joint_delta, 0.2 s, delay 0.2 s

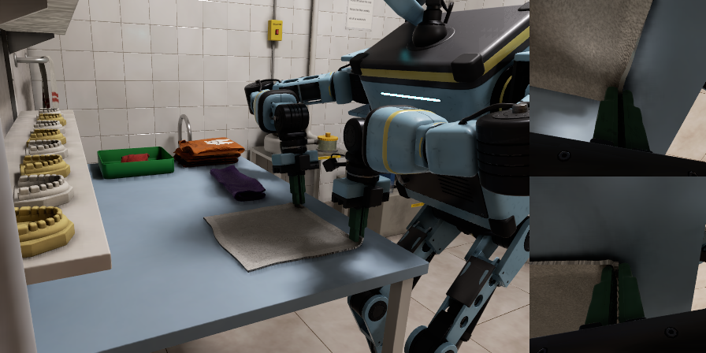R joints 106 53 -90 136 77 -75 -8, 355 -152 787, -2 23 -97, -100 0 2, 4. L joints 115 28 -99 127 -102 84 11, 355 75 785, 0 0 -100, -100 0 0, 3. Torso joints 339. Base. Camera 885 659 1129, -45 -85 -28, -89 46 3

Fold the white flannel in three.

R517488520450596481458502 L508503526453582509442497 B500500500
